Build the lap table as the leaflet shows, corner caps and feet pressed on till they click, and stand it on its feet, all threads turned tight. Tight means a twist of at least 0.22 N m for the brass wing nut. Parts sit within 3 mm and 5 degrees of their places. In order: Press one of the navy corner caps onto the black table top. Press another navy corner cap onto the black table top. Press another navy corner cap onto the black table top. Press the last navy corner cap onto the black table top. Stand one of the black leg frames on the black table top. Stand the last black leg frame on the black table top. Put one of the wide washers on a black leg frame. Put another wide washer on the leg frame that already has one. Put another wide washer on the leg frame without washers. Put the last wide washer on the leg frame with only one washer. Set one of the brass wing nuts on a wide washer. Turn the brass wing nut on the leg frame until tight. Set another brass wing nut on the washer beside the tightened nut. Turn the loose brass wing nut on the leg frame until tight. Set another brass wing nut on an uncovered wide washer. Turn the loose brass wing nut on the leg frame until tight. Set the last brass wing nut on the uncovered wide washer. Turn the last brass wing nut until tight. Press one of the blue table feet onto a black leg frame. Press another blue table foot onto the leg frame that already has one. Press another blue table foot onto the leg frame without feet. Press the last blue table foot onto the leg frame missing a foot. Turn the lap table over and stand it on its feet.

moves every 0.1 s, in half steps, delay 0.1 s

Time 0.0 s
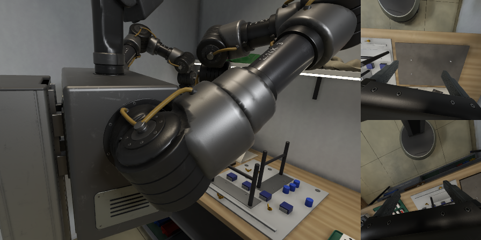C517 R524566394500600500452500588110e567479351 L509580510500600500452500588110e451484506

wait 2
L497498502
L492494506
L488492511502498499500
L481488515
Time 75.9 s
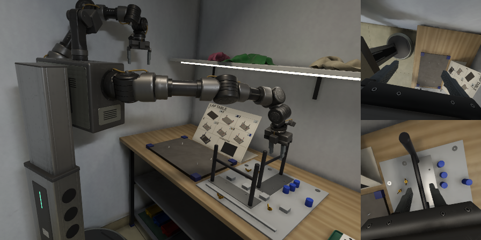C517 R622607482520597516562500422044e546530460 L439516574500600500583500556110e374452557

R498498501
hold
hold
hold
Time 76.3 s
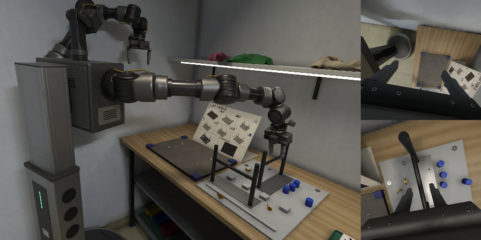C517 R622607482520597516562500422044e546530460 L439515574500600500583500556110e374452557

R498516501
R497530502500498500500
R497536502
R498532501500500500485
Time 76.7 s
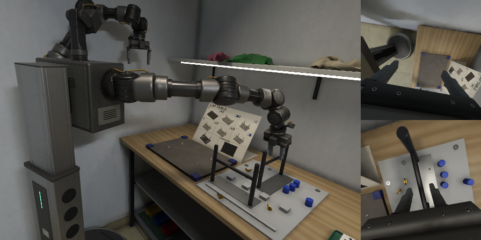C517 R621610482520597516563500422044e546531460 L438515574500600500583500556110e374452557

R500526500
R500516500
hold
R498500501
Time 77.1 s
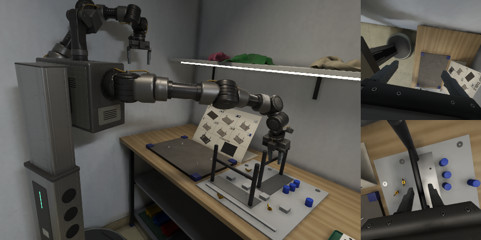C517 R621616482520597516563500422030e546535460 L439515574500600500583500556110e374452557

R498498501500500500472
hold
R500500500
hold
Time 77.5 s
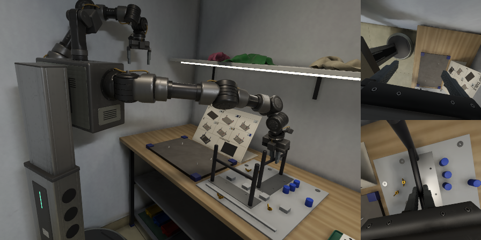C517 R621616483520597516563500422014e546535460 L439515574500600500583500556110e374452557

hold
hold
R498484501
R493468505
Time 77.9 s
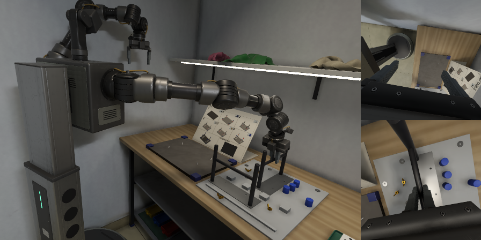C517 R621616482519597516563500422014e546535460 L439515574500600500583500556110e374452557

R474458518
R447458532499500503500
R420464550497498507500
R401474561496498508500
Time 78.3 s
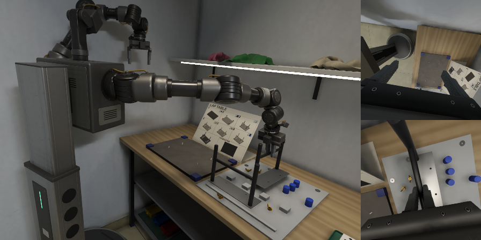C517 R614609487518597515562500422014e546529453 L439515574500600500583500556110e374452557

R393482570497498507500
R391486568497498507500
R391488568496500505500
R391488568497500502500
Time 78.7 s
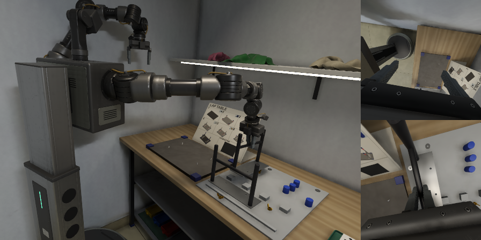C517 R593606501514598512563501423014e546526447 L439516574500600500583500556110e374452557

R393488570
R395492570498498501500
R395494573e499476554
R394496576e497474563
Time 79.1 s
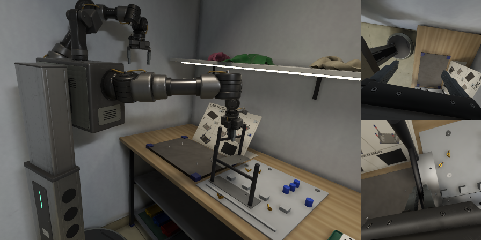C517 R572604516514598511563500423014e546525451 L439515574500600500583500556110e374452557

R396494575e495478569
R394496576499498498500e491476579
R399496575e486472588
R398494578501498497500e480476594
